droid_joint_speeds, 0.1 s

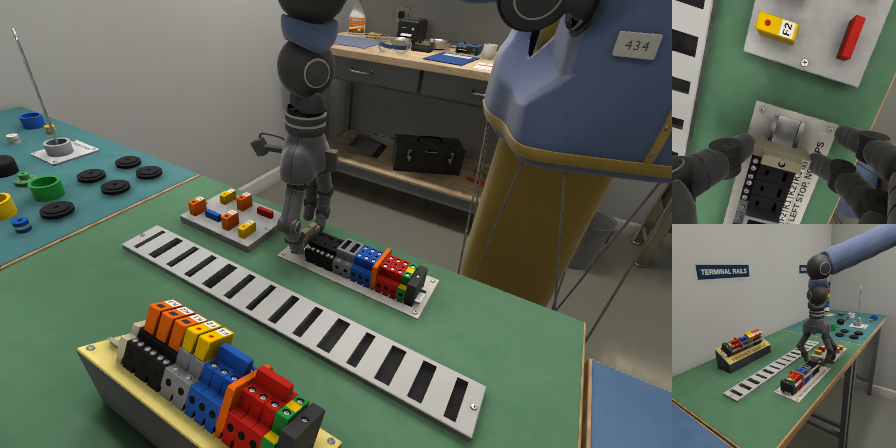R joints -10 107 -5 128 -68 4 -46, 476 -576 46, 0 0 -100, -100 9 0, 62, tips 0 -38 176, 15 58 178, -15 33 179. Torso joints 629. Camera 983 -429 418, -81 -15 -56, -21 98 5

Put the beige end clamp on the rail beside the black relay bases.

[-0.47, 0.16, 0.30, -0.18, 0.09, 0.30, -0.04, 0.69, 0.000, 0.025, 0.005, 0.000, 0.000, 0.000, 0.000, 0.000, 0.000, 0.007]
